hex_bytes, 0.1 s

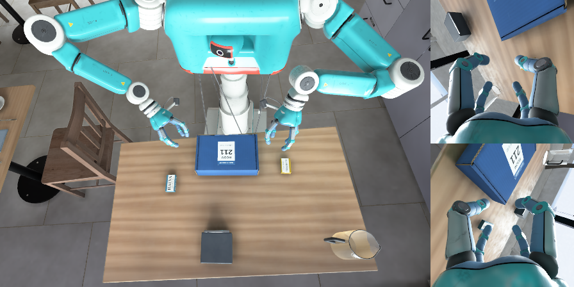R -203 779 386, 56 65 -52, -14 -54 -83, 60, tips 0 -37 123, 37 0 123, 0 37 124, -37 0 123. L 149 740 344, -26 82 -52, -35 42 84, 59, tips 0 36 123, 37 0 123, 0 -36 123, -36 0 123. Base. Camera 918, -8 90 42, 100 9 0

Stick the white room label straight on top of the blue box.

7BF8637D681D7FC7F28538008008008008008008008008008008008007F47F87FB800800800871800800800800800800800800800800800800800800800
